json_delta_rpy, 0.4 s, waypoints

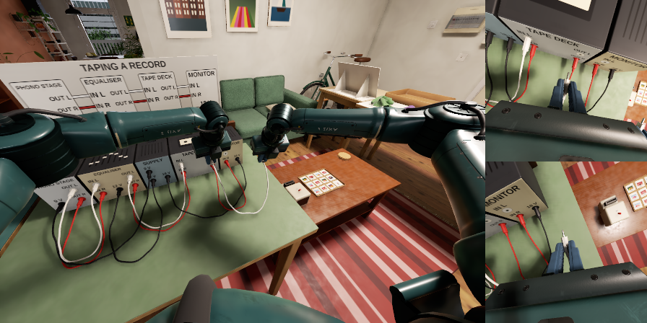R 563 -195 119, 42 2 -91, 0 -100 -2, 11. L 585 -9 127, 39 11 -91, 25 -97 -1, 11. Base. Camera 113 -19 478, 77 -17 -62, -22 -98 0

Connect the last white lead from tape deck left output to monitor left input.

{"right": {"position": {"x": 30.7, "y": -7.1, "z": -13.3}, "rotation": {"roll": 0.0, "pitch": -0.4, "yaw": 11.0}, "grip": 0.00}, "left": {"position": {"x": 40.7, "y": -7.9, "z": -35.8}, "rotation": {"roll": -0.1, "pitch": -0.5, "yaw": -3.5}, "grip": 0.00}, "base": {"forward": 0.0, "left": 0.1, "turn_left": 0.0}}
